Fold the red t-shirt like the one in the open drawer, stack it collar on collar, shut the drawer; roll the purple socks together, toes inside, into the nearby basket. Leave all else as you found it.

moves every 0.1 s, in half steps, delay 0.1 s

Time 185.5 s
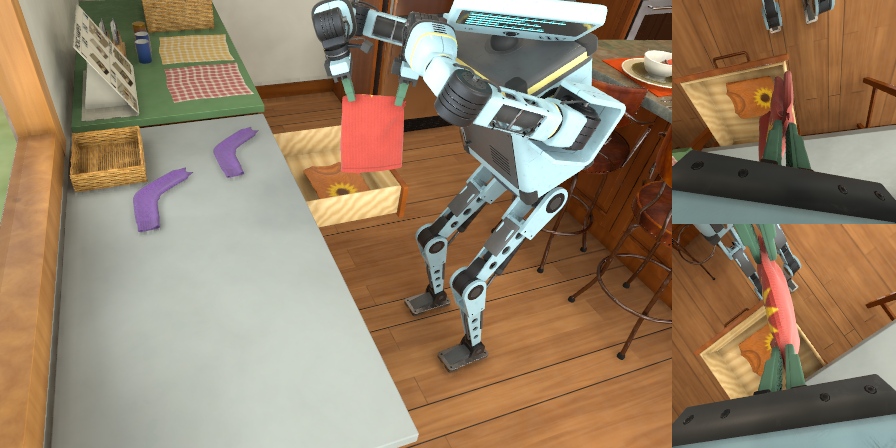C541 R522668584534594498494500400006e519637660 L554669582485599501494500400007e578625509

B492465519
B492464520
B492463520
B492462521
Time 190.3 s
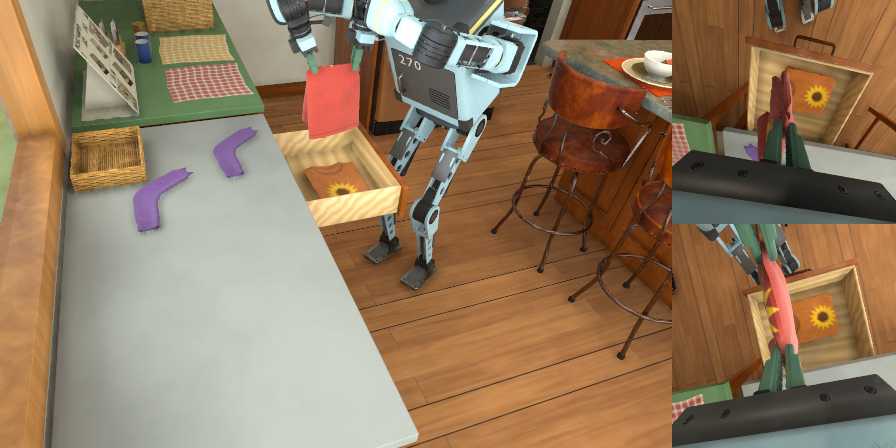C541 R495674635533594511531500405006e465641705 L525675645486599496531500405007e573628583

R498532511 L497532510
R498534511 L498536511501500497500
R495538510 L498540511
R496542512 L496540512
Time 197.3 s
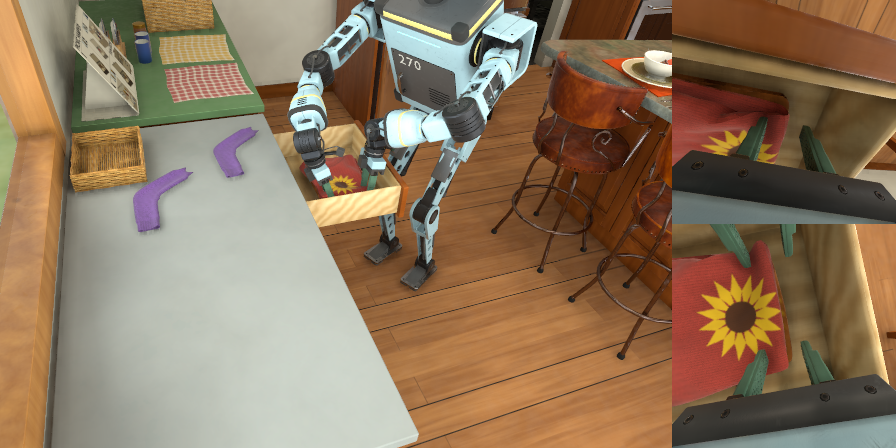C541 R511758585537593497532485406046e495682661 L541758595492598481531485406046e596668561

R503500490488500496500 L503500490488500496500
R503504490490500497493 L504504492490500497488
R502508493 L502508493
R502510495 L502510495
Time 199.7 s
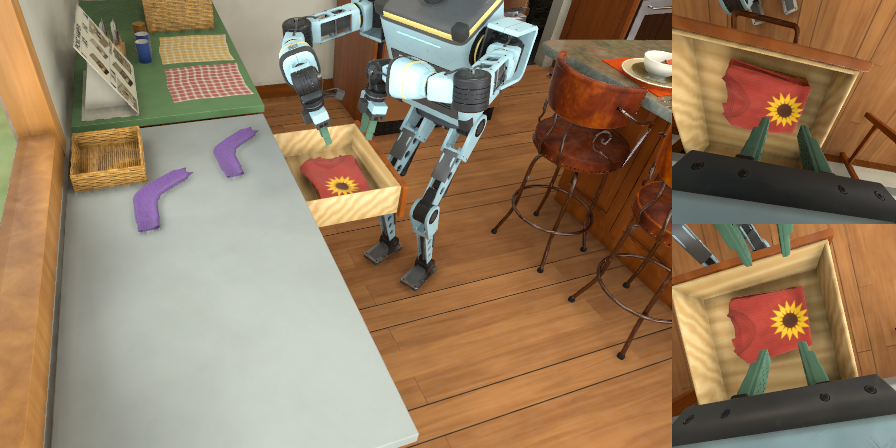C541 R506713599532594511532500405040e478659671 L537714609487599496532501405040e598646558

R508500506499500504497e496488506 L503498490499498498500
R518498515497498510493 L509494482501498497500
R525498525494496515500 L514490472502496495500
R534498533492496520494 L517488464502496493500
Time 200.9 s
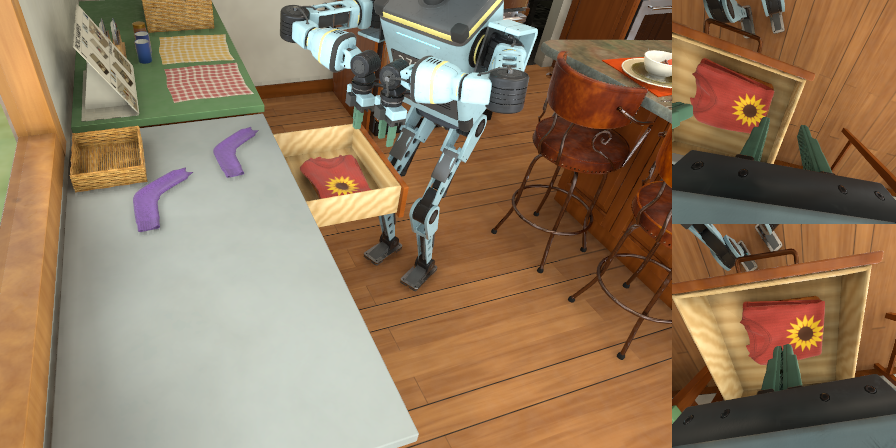C541 R534714622494600496544499410000e477650672 L552704585499600500544500410040e620641549

R569520546494486513500 L539482459499490498500e552488493
R568524544495486510500 L539482459499490498500e556492491
R563528538494488508500 L542484462499488498500e553494495
R558530533494492508500 L547484463499488498500
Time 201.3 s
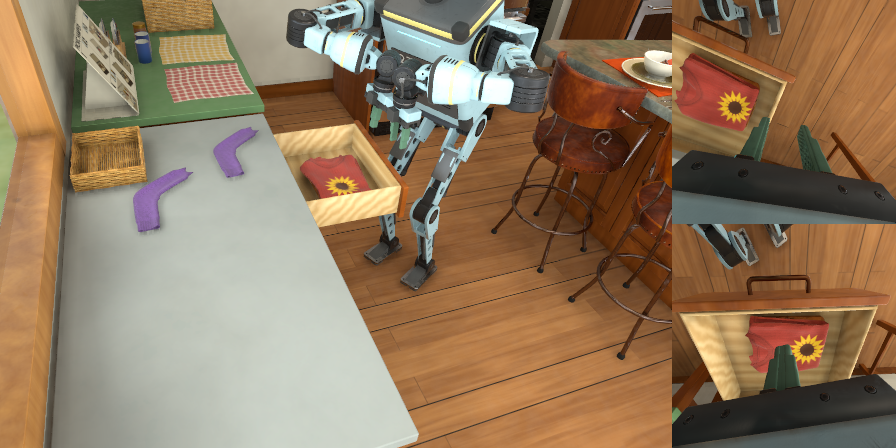C541 R549719632486599491553499415000e484652662 L561701577500600500552500414040e632639548

R548532524495496510500 L547478465500488500500
R542544517496498508500 L549484469500488500500
R531548511498498505500 L543486473500490500500
R523550507498500505500 L537488479500492500500
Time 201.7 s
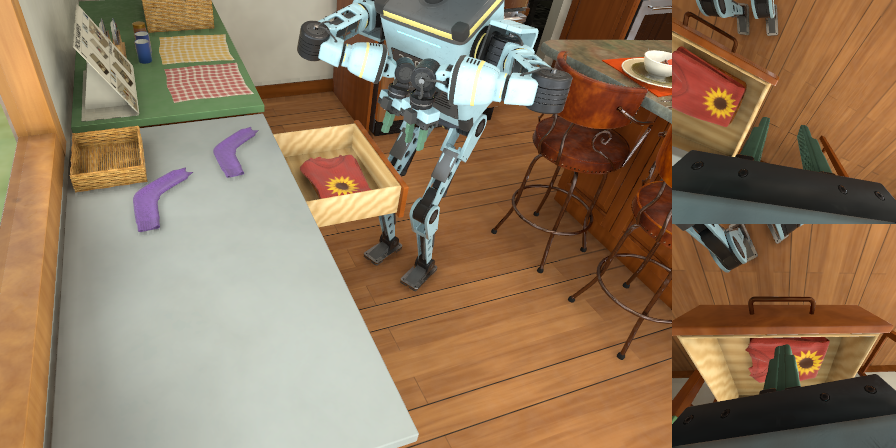C541 R558728636480597487555500417000e494658654 L572697570500600500559500419040e645639548

R515544506 L529490486500494500500
R510532503499500503500 L520494491499494498500
R504516501 L509498495
L501498497500500500500
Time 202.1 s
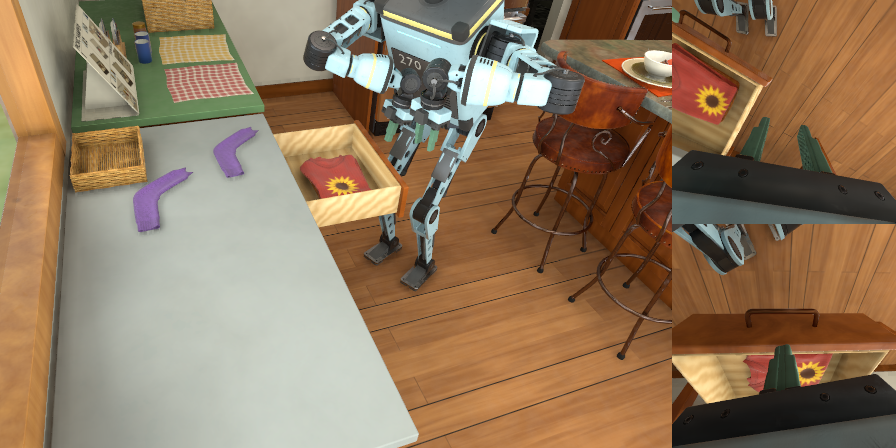C541 R561735637478597486555500416000e498663651 L576695567500600500562500422040e651639549

L500500500
hold
R501500502
R504504501
R509508501
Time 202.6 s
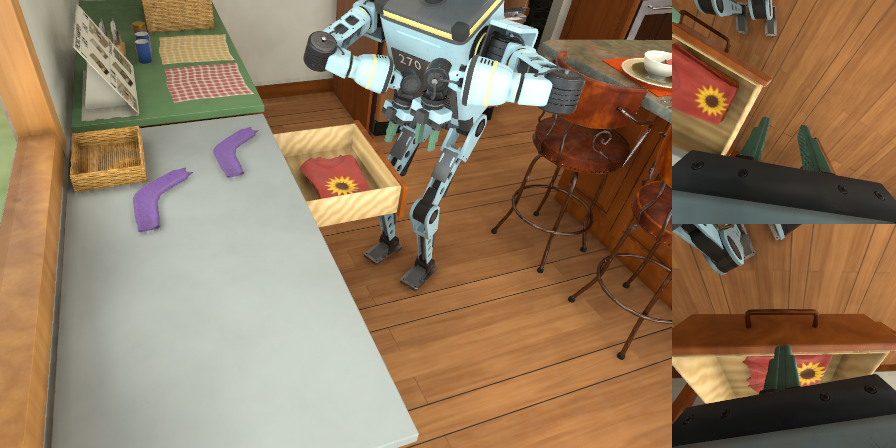C541 R561735637478597486555500416000e498664651 L576695567500600500562500421040e651639549

R511512501
R511516502
R511520502
R509526501
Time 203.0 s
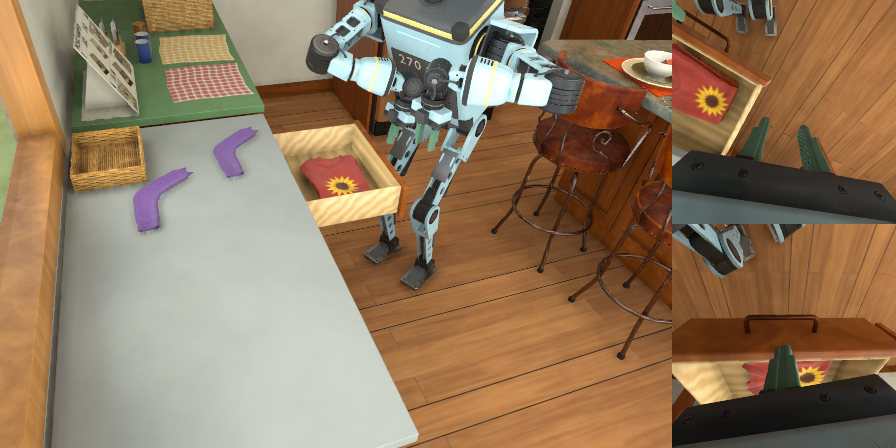C541 R563738638478597486555500416000e500666650 L576695567500600500562500421040e651639549

R504532501498500501500
R497536499497500503500
R488532496496500506500
R479524494494500508500
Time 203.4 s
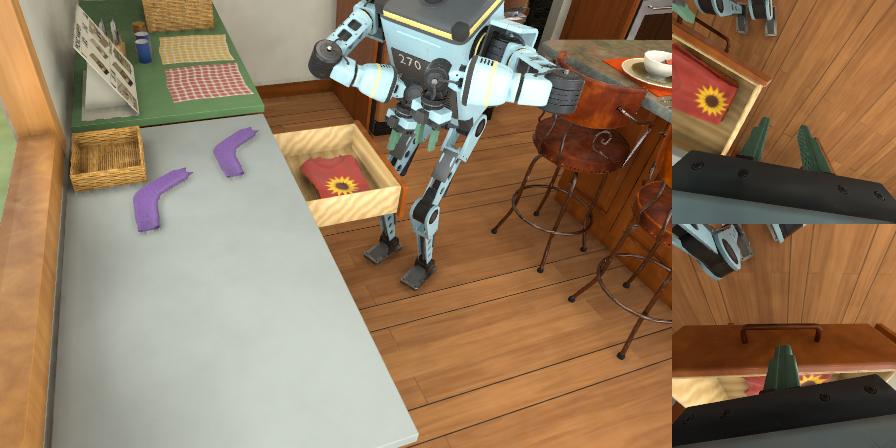C541 R564746637476596485555500416000e502670650 L576695567500600500562500421040e651639549

R465514489494502508500
R454506484493504511500
R450502483493506511500
R446502485494506513500
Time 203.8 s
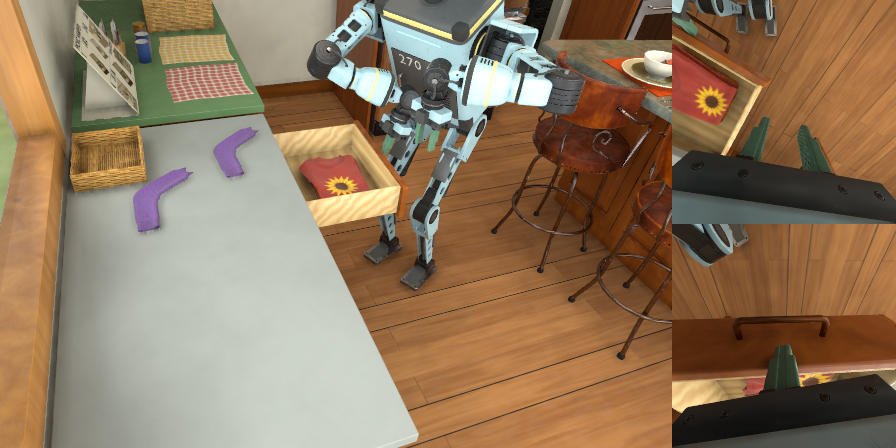C541 R556748635470593480553500415000e500669651 L577695567500600500562500421040e651639549

R446502485493504511500
R449502486495504510500
R449502486495504510500
R449502486496504512500
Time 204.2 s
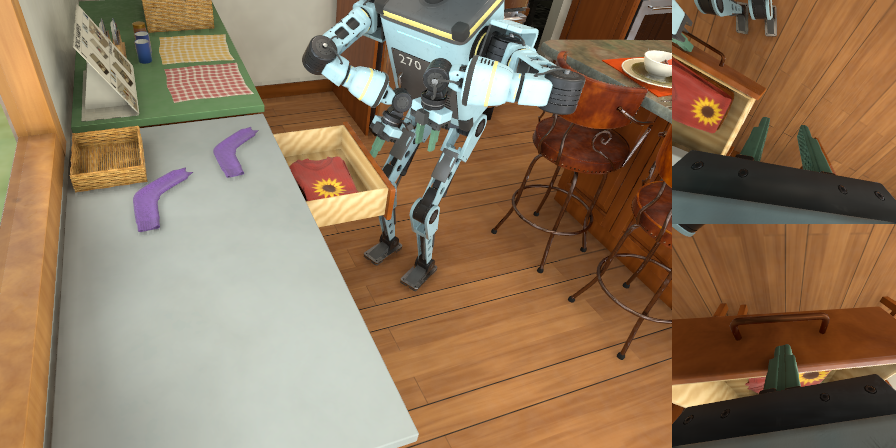C541 R546748631462590477551499414000e496666653 L576695567500600500562500421040e651639549

R447500486496504512500
R447500486495504510500
R447500486495504510500
R447500486496504512500
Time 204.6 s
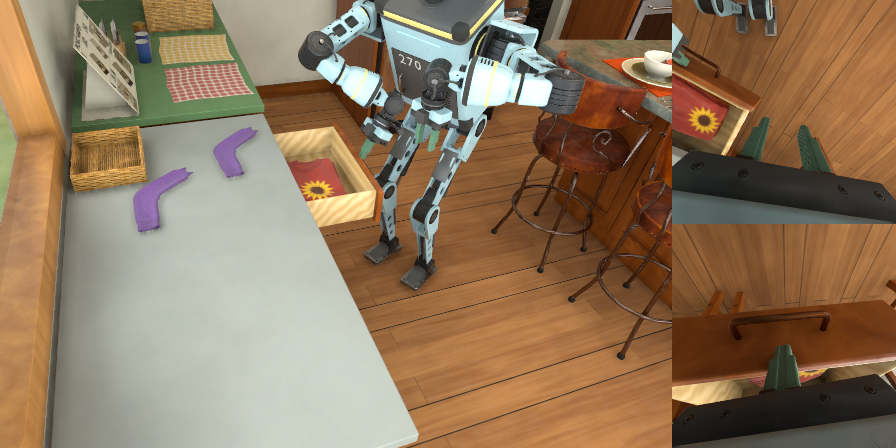C541 R535748627455586474549499413000e492664656 L577695567500600500562500421040e651639549

R447500488496504512500
R447500486495504510500
R449500486497504510500
R449500488497504510500
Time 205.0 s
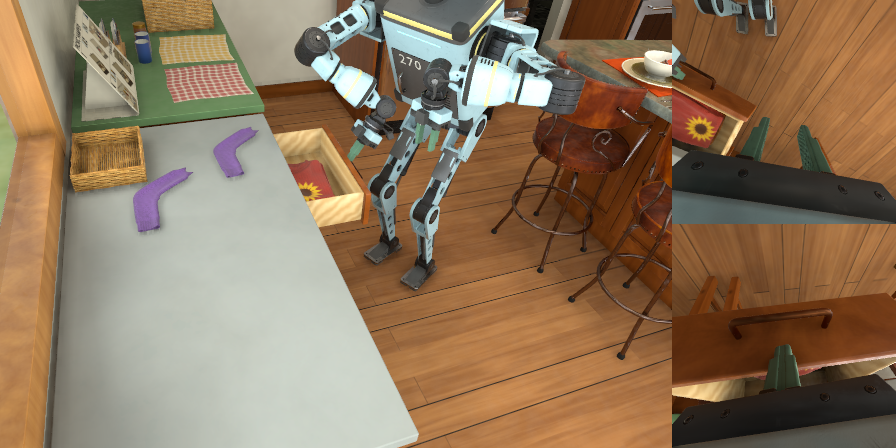C541 R524749624449581472547499412000e490661658 L577695567500600500562500421040e651639549

R449500486495504510500
R447500486495504510500
R449500486497502510500
R447500486498504511500
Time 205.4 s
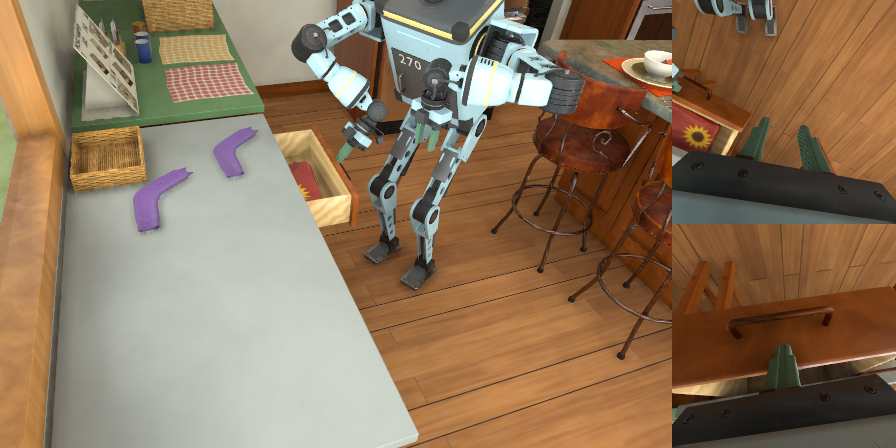C541 R514749621443577470545499411000e487660660 L577695567500600500562500421040e651639549

R449500488495504510500
R449500488495504510500
R449500486497504510500
R447500486497504510500
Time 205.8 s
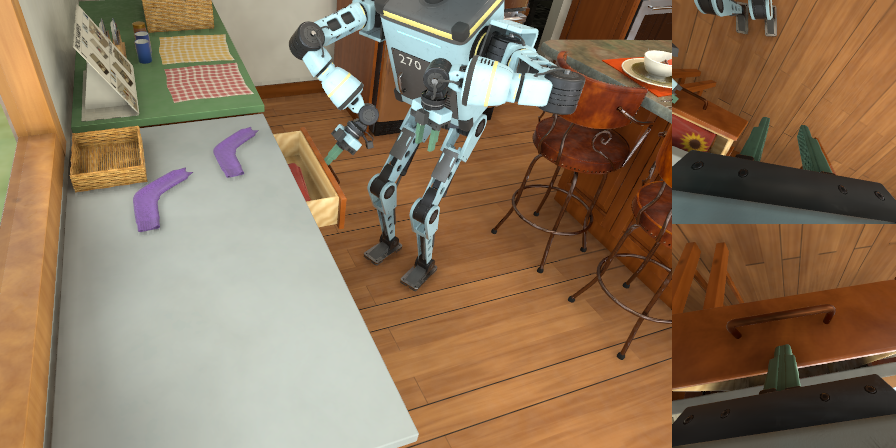C541 R504749617437572469543499410000e486659661 L577695567500600500562500421040e651639549

R449500486497504510500
R451500487497504510500
R456500488496502508500
R458500489496502508500
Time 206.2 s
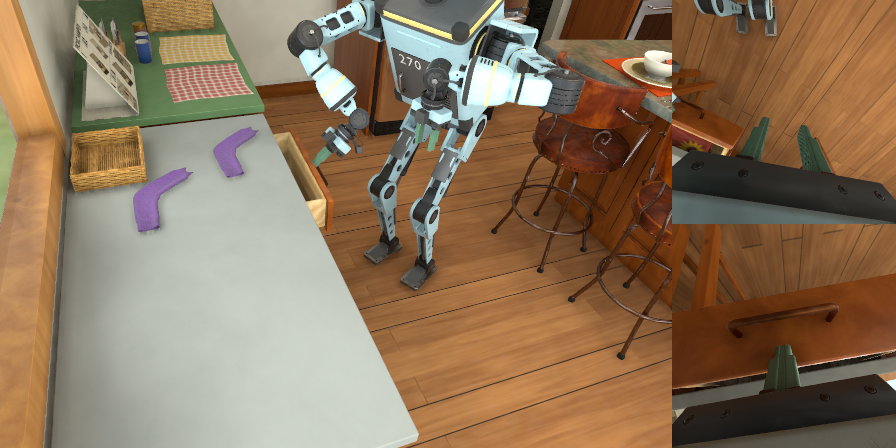C541 R494749614432567469541500409000e484659663 L576695567500600500562500421040e651639549

R463500489498502507500
R467502490498502505500e499496498
R472502493499502504500
R477500493499502504500
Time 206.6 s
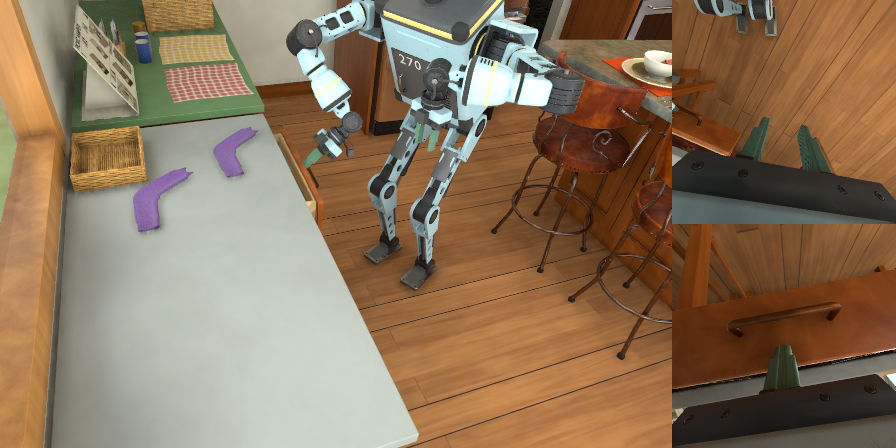C541 R487749612429563468540500409000e484658663 L576695567500600500562500421040e651639548

R481500494
R485500494
hold
hold
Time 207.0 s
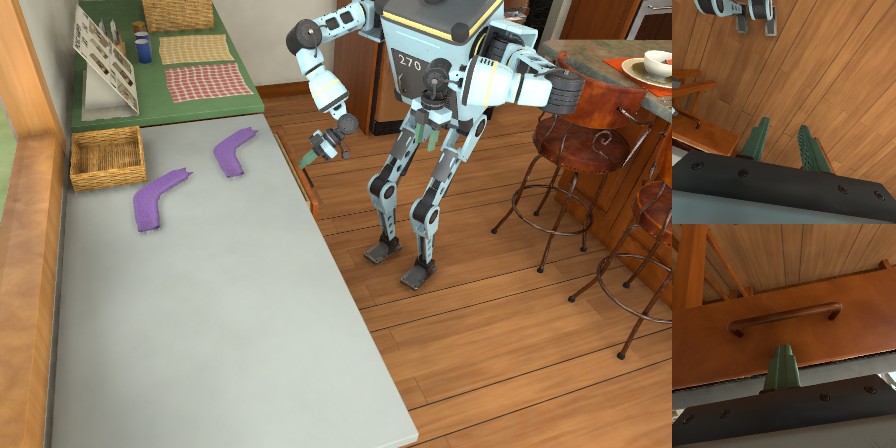C541 R484749611428562469540500408000e484658663 L576695567500600500562500421040e651639549

hold
R495502498498500505500
R490504497495502510500
R488508496494502513500
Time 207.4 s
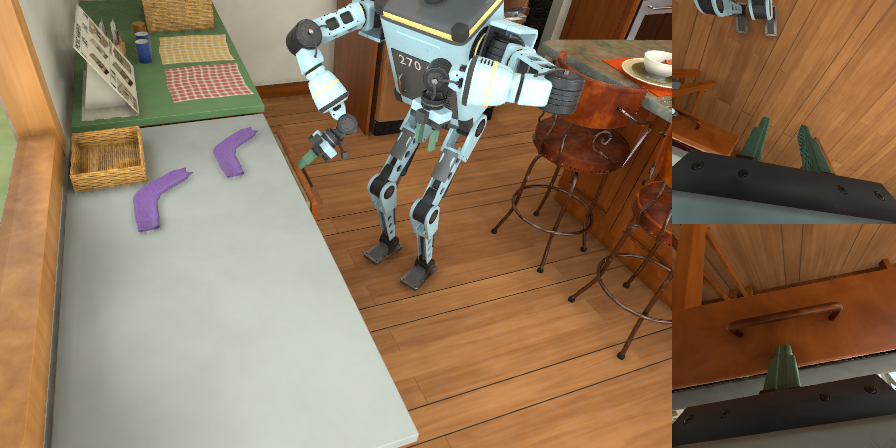C541 R483749611426560468540500408000e485659663 L576695567500600500562500421040e651639549

R488510496494502515500
R489510498496502512500
R490510497497502510500
hold
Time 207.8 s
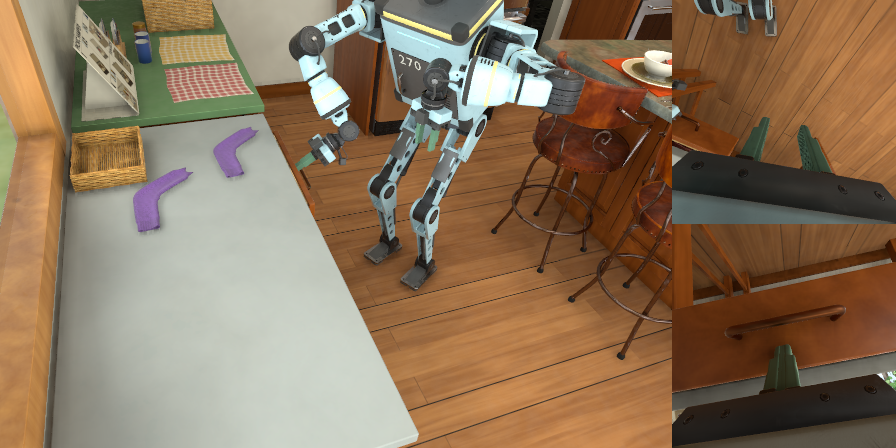C541 R481750610420551467538500407000e487664661 L577695567500600500562500421040e651639548

hold
hold
hold
R497500499
R492500496
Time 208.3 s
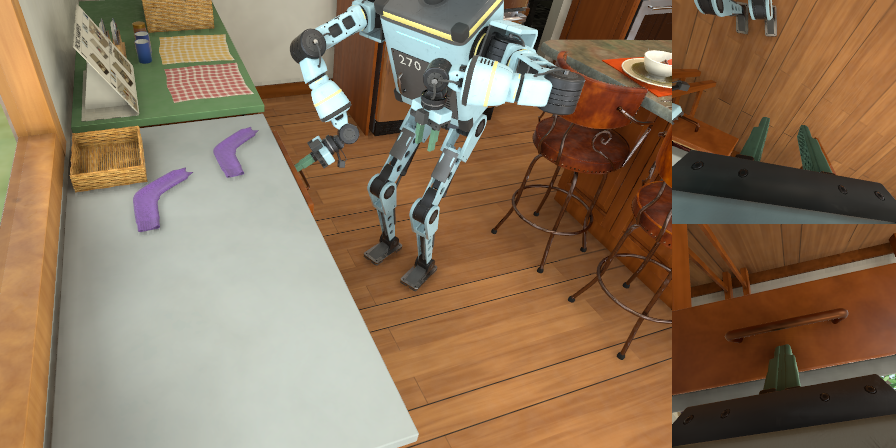C541 R480751610420550468538500407000e487664660 L576695567500600500562500421040e651639549

R488502496
R486502496498498501500
R486500496
R486500496500500500500
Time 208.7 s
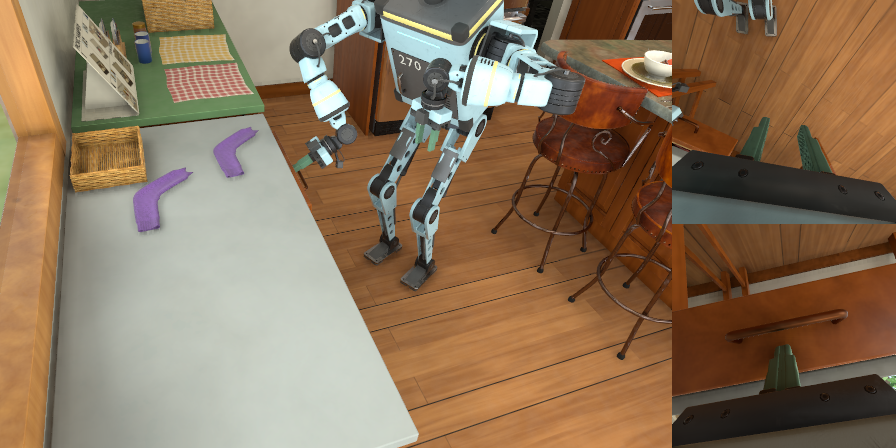C541 R478751609420550466538500408000e487664661 L576695567500600500562500421040e651639548

R486500496
R486500496
R486500496
R486500496
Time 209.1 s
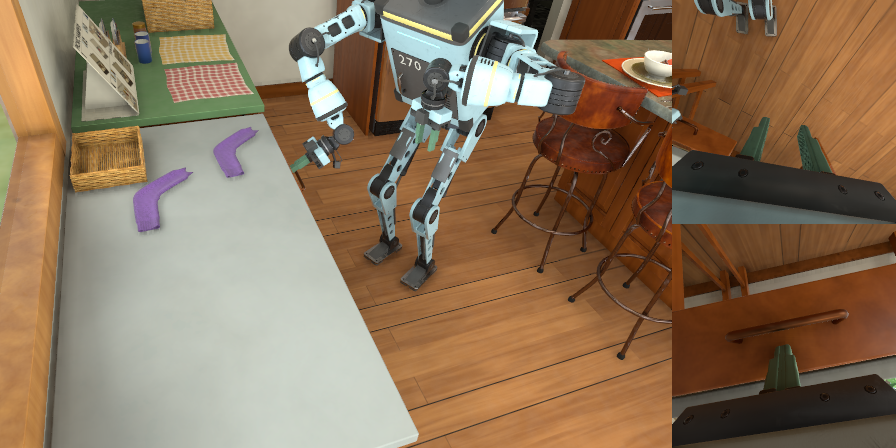C541 R476751608420550467538500408000e486663662 L576695567500600500562500421040e651639548

R486500496
R486500496
R486500496
R486500496
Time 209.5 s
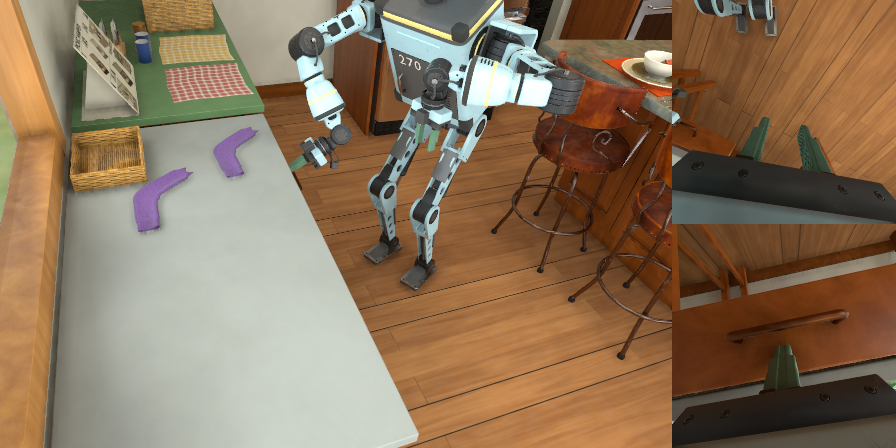C541 R473751607420550467538500408000e486663662 L576695567500600500562500421040e651639549

R486500496
R486500496
R486500496
R500500500500500500500
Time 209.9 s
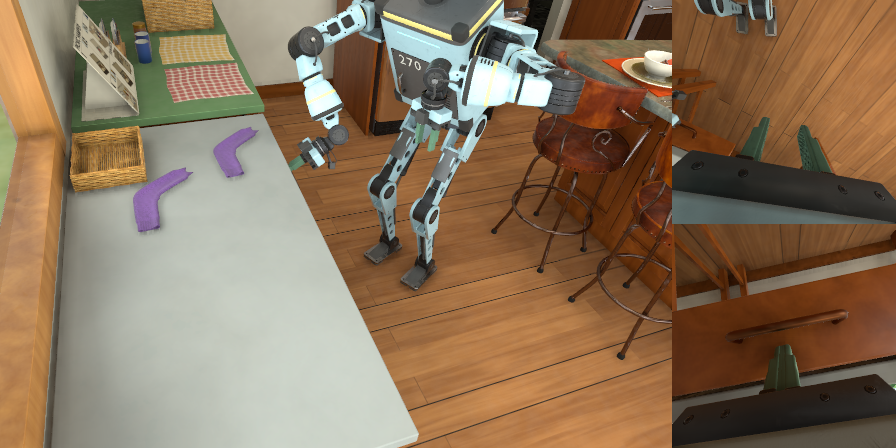C541 R472751607420550467538500408000e485663662 L577695567500600500562500421040e651639549

hold
hold
hold
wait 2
R512496504501500497500 L494500502
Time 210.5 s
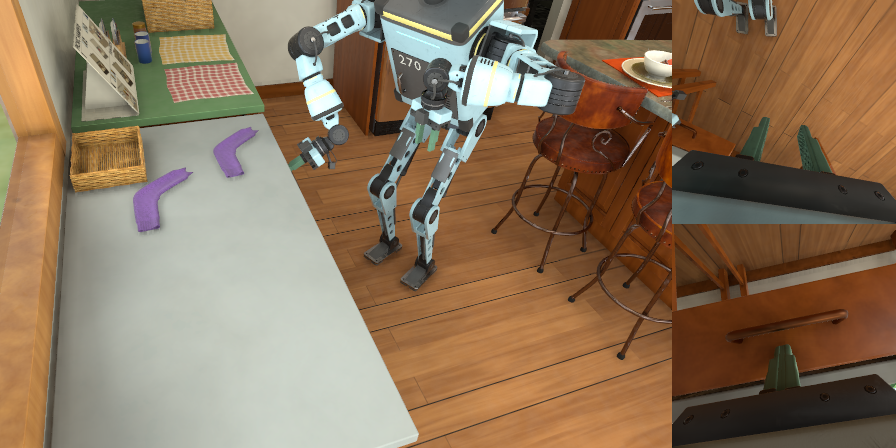C541 R472751607420550467538500408000e485663662 L576695567500600500562500421040e651639549

R526492508502502495500 L491500503
R538488512504502492500 L485498505500498500500
R546482518505500490500 L479498507
R545470521507500483500 L473498509500496500500
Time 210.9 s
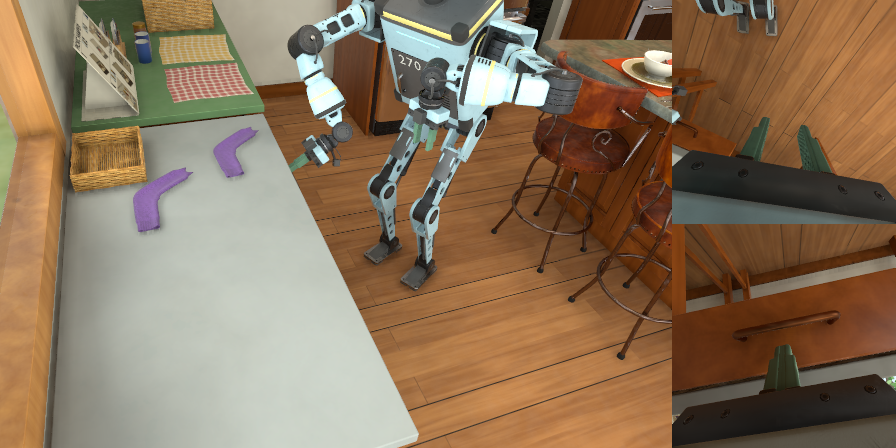C541 R478749609422554468538500407000e485660662 L574695568500600500562500422040e647639548

R541460522509500478500 L470498510500496500500
R534452526512502473500 L467498509500496500500
R528444533512502468520 L465500510500496500500
R525438536514500466500 L464498512500496500500
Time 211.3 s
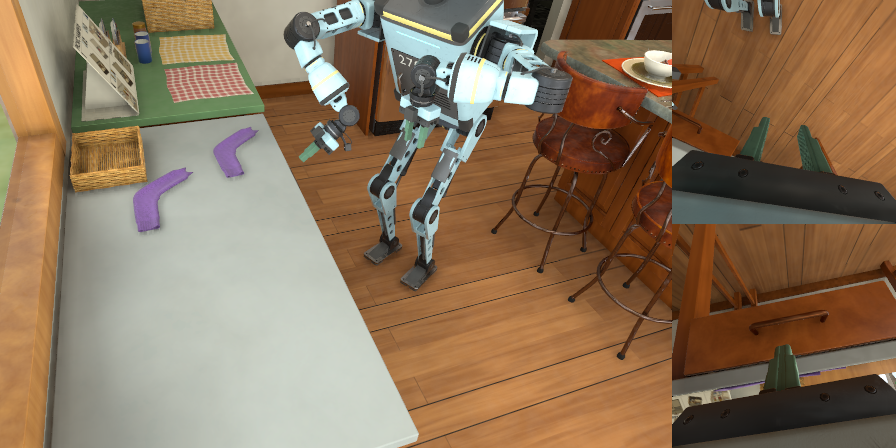C541 R487740615433570473537500407000e479648669 L567694570500600500565500424040e639638548

R523438537514500468525 L466498512500496500500
R520440540513500470500 L465498510
R519442544511500471504 L465498510500496500500
R519442549511500471500 L466498512e468488505
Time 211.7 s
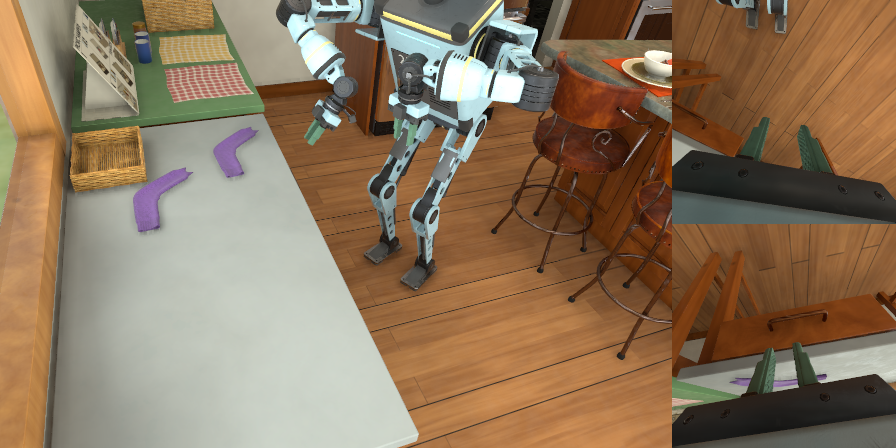C541 R492726624452586481538500407029e472635683 L559694573501600500567500426040e631638548

R516444554512498473504 L466498512501496502500
R514444559512498473500 L465496510499496503500
R513446563512498473504 L468500511500496500500
R508442567511496475500 L465496510500496500500
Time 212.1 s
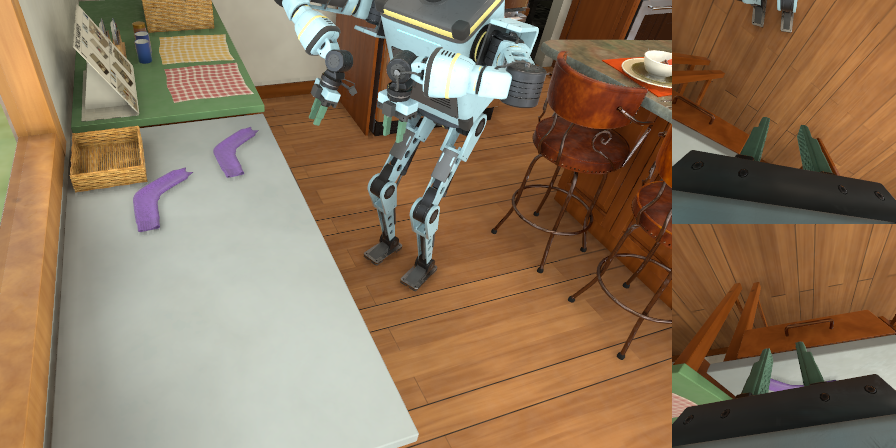C541 R495713636471595488539500408037e469626701 L552693575500600500569500428040e623636550

R507444570511496477500 L466498512500496500500
R504446575511496477500 L466498512
R502448573511496477500 L468498511500496500500
R500454568510496480500 L472498510
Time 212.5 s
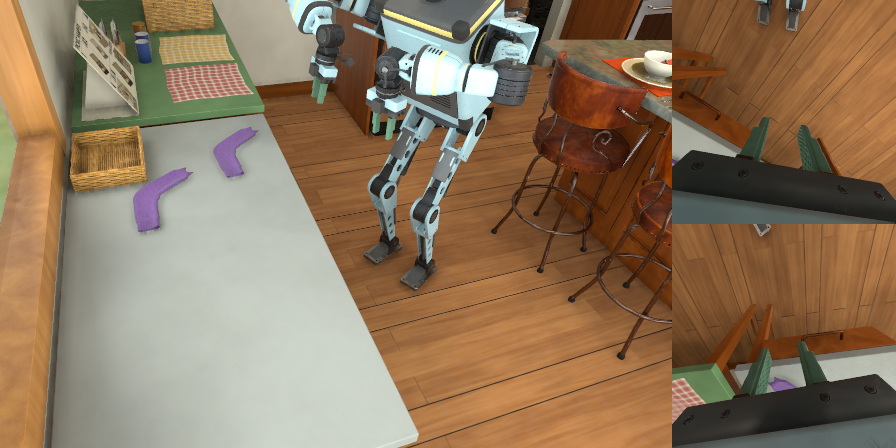C541 R497701652488599494542500409037e468624723 L544693577500600500571500430040e615636552

R498462558507498485503e507516576 L477498508500498500500
R498472543507498489500e503524554 L484500503e484494503
R498480530506498494500e501524534 L490498501
R499488515503500497500e499514517 L492496501
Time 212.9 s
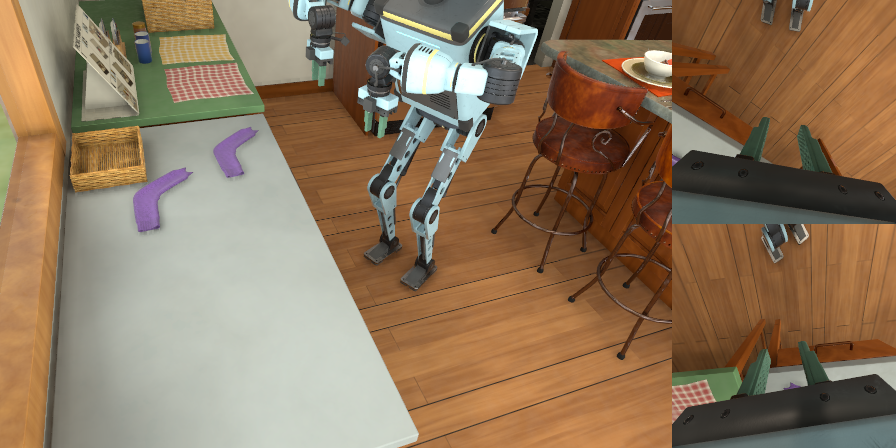C541 R496693663499600499545500410040e469628736 L540693579500600500572500431040e612635553

hold
R498502501
hold
hold
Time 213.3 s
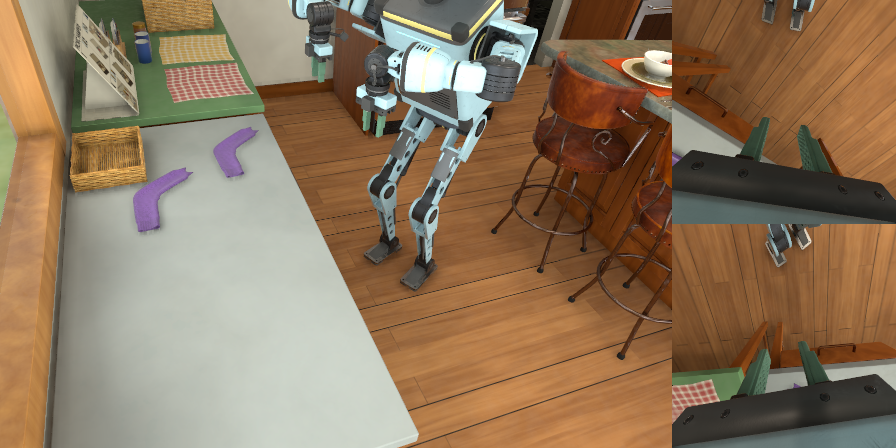C541 R496693664500600500544500410040e468629736 L539693579500600500572500431040e611635553

hold
B502501499
B507504496
L499500498500498500500 B514507491
B522511486
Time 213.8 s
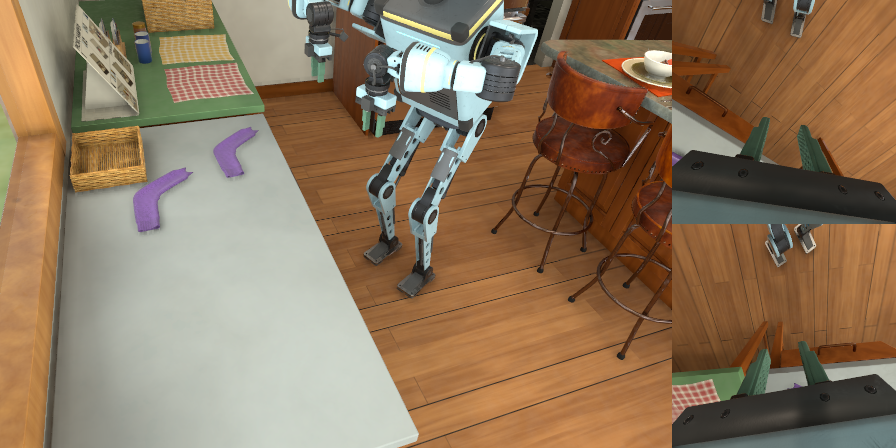C541 R496692664500600500543500410040e468629735 L538692578500600500572500430040e608635550

L499502496500500500500 B530515482
B536519477
B542522474
B548524470
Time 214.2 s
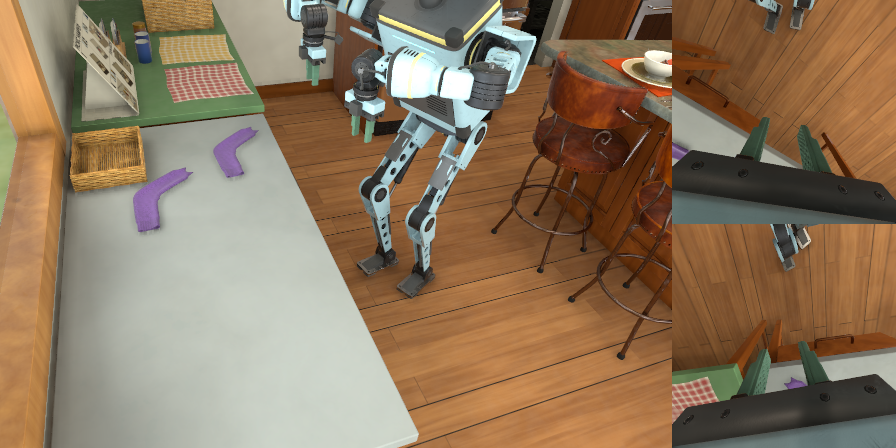C541 R490693655500600500538500407040e467629727 L526692567500600500568500426040e594635533

B552525468
B556527465
B559529464
B560530462
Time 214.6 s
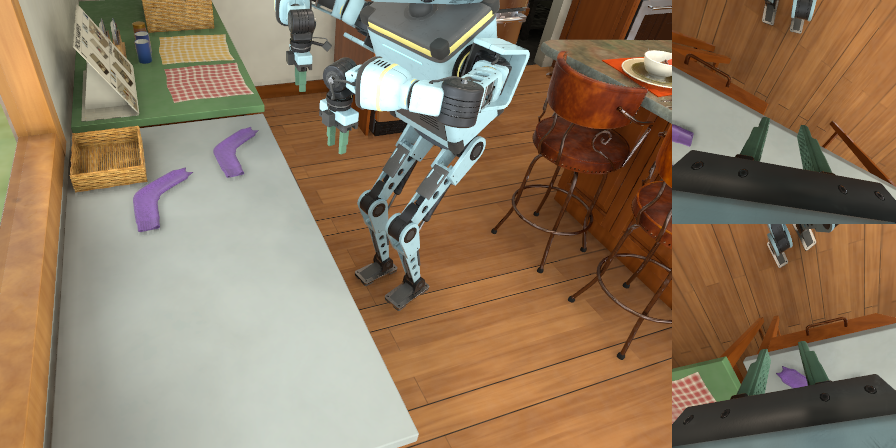C541 R479693642500600500528500404040e463629716 L506692550500600500560500420040e569635509

B561530462
B562530462
B561530462
B559529462
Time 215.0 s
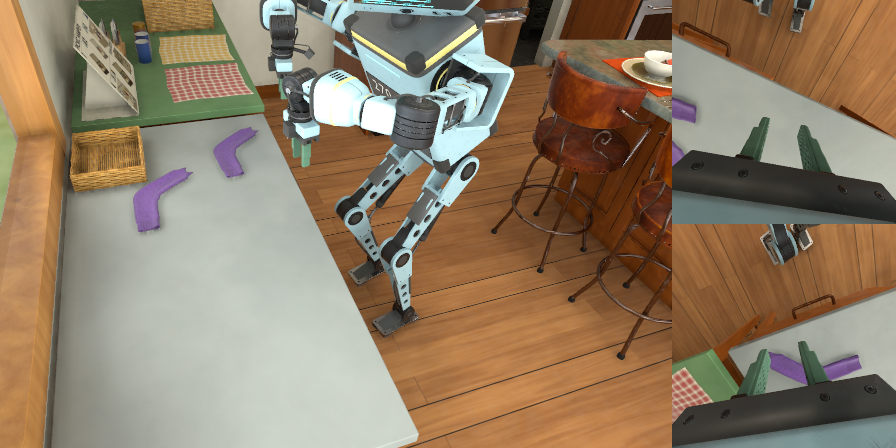C541 R465693628500600500517500401040e458629703 L481692534500600500550500413040e539635485

B556528465
B553526468
B549524470
B543521473
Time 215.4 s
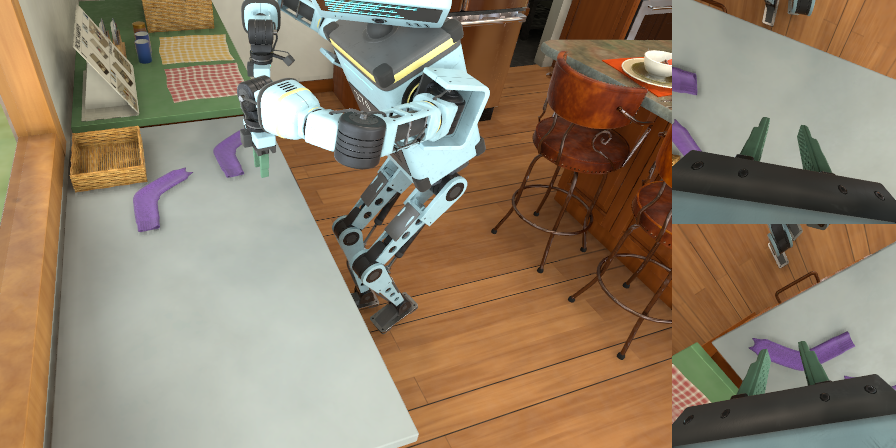C541 R451693617500600500506500400040e453629693 L457693521500600500540500408040e511635468

B536518477
B529515481
B523512485
B516509490
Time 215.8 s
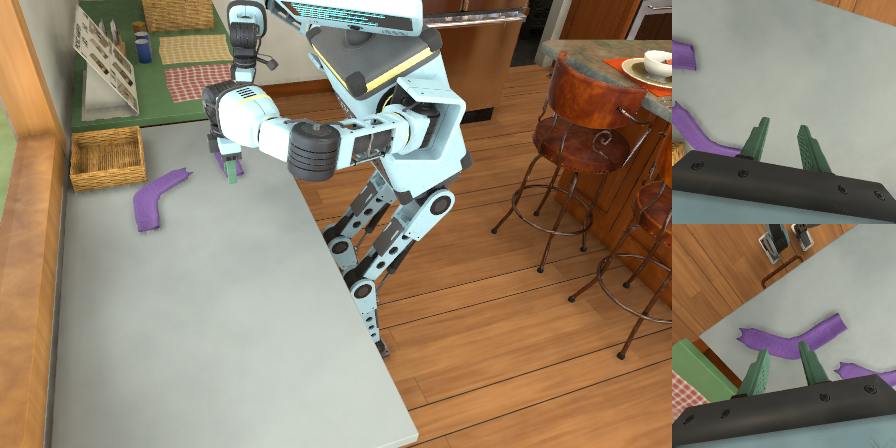C541 R441693611500600500499500400040e449629687 L442693515500600500534500406040e493635459

B508505495
hold
hold
hold
